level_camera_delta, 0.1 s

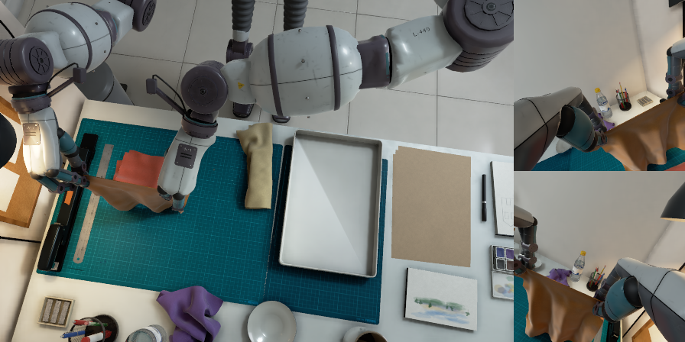R -369 777 218, 18 96 -23, -10 -21 -97, 0, tips 21 48 154, 31 63 155, 6 60 154. L -168 776 188, -23 96 -17, 14 20 97, 0, tips 24 -47 154, 30 -64 155, 6 -59 154. Base. Camera 1038, 1 96 29, 100 -1 0

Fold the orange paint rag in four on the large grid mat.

R497507491501500500500t501518494i499488495m500496498 L499508489500500500501t499484494i499512496m500502499 B500500500
